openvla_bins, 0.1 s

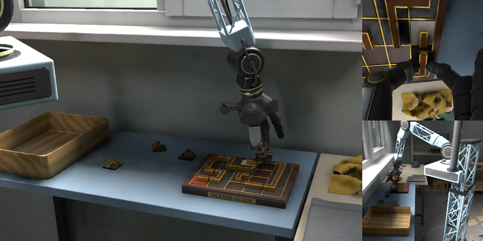R 238 83 1392, 24 88 41, 36 -47 80, 9, tips 0 -17 176, 30 103 173, 0 15 177, -30 95 176. Camera 624, -3 -94 -33

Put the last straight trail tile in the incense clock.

128 128 128 128 128 128 0 128 126 129 128 128 128 128 131 129 128 129 127
